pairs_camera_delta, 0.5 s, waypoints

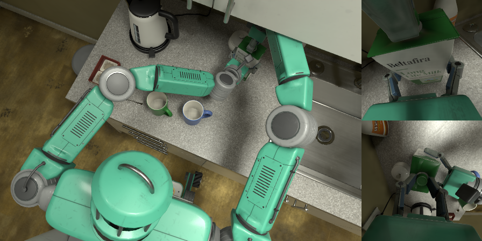R 253 -262 925, 1 24 97, -58 79 -19, 27. L 252 -238 1009, 54 -58 61, 79 59 -14, 89. Base. Camera 1043, 0 -24 -97

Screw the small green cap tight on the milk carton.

R: position x=+0 y=+0 z=-1 rotation rx=-0.1 ry=+6.0 rz=+25.4 grip=-26 | L: position x=+0 y=+0 z=+0 rotation rx=-0.1 ry=+0.2 rz=-0.4 grip=-6 | base forward=+0 left=+0 turn_left=+0.0
